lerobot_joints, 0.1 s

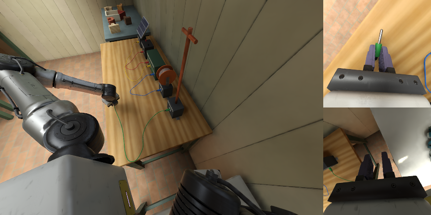R joints 121 10 -94 138 98 -94 150, 296 -30 337, 43 -21 -88, -44 -90 0, 23. L joints 75 122 -122 125 47 -65 136, 79 616 51, -17 35 -92, 90 43 -1, 13. Torso joints 503. Base. Head 63 57. Camera 191 62 679, 24 48 -84, 89 -45 0
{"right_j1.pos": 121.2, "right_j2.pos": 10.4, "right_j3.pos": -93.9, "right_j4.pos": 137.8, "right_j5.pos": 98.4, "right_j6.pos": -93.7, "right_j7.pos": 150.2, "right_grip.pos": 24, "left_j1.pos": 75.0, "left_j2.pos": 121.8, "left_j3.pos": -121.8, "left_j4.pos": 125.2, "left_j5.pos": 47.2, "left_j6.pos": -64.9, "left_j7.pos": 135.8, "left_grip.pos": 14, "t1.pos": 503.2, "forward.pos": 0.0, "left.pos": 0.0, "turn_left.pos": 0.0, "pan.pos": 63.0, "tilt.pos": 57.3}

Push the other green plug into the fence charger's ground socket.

{"right_j1.pos": 121.3, "right_j2.pos": 10.5, "right_j3.pos": -93.8, "right_j4.pos": 137.8, "right_j5.pos": 98.5, "right_j6.pos": -93.7, "right_j7.pos": 150.2, "right_grip.pos": 24, "left_j1.pos": 72.7, "left_j2.pos": 121.1, "left_j3.pos": -116.1, "left_j4.pos": 124.2, "left_j5.pos": 50.0, "left_j6.pos": -64.8, "left_j7.pos": 126.0, "left_grip.pos": 0, "t1.pos": 502.5, "forward.pos": 0.0, "left.pos": 0.0, "turn_left.pos": 0.0, "pan.pos": 63.0, "tilt.pos": 57.3}
